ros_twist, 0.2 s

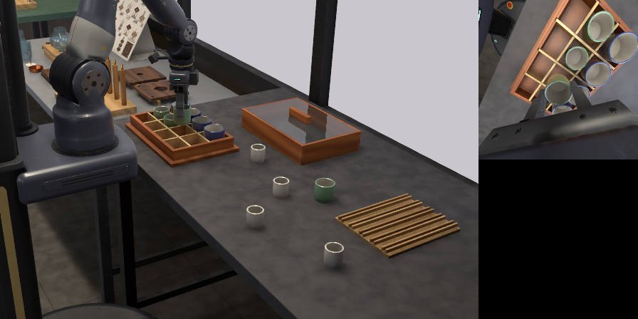R 365 73 109, 0 0 -100, 60 80 0, 48. Base. Camera -392 -1458 790, 47 76 -44, 86 -52 3

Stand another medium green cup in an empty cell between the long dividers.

twist: {linear: {x: 0.000, y: -0.001, z: -0.066}, angular: {x: 0.00, y: 0.00, z: 0.00}}
gripper: {position: 0.039}
cmd_vel: {linear: {x: 0.000, y: 0.000}, angular: {z: 0.00}}
